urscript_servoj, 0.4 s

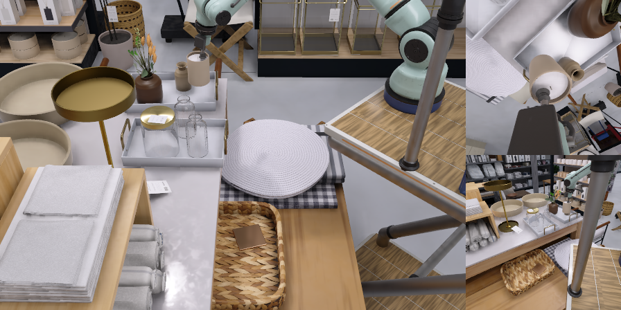R joints -5 53 47 92 -52 48 -41, 843 280 436, 14 10 -99, 91 38 17, 0. Camera -326 1219 1276, 56 -52 -65, -68 -73 -1
servoj([-0.0881, 0.9229, 0.8216, 1.6041, -0.9087, 0.8322, -0.7154])
rq_move(255)

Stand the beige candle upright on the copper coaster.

servoj([-0.0702, 0.8719, 0.8459, 1.6309, -0.8765, 0.8496, -0.7228])
